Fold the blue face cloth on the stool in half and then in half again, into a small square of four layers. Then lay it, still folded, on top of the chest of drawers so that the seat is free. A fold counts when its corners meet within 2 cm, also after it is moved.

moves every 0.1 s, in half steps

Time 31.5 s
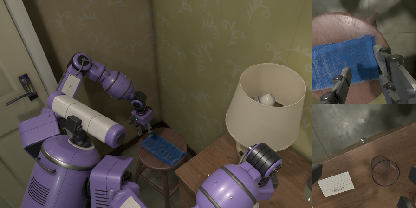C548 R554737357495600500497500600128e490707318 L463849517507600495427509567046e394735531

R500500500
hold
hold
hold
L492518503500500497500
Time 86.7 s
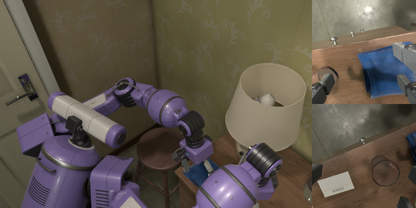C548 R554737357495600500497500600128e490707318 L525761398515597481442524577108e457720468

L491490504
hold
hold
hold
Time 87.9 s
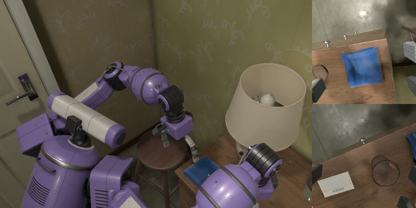C548 R554737357495600500497500600128e490707318 L509746414515597481441525577127e447714485

L488488514
L495496504
hold
hold
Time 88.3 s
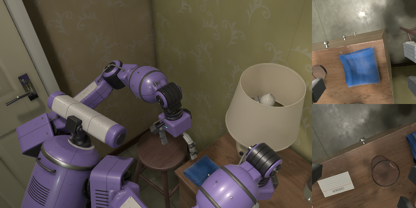C548 R554737357495600500497500600128e490707318 L508745415515597481441524577127e446713487

hold
hold
hold
hold
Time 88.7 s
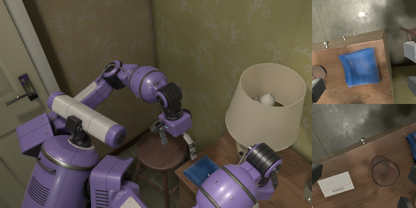C548 R554737357495600500497500600128e490707318 L508745415515597481441524577127e446713487

hold
hold
hold
hold
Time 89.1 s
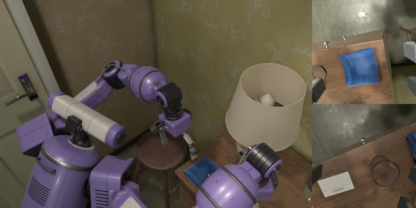C548 R554737357495600500497500600128e490707318 L508745415515597481441524577127e446713487

done
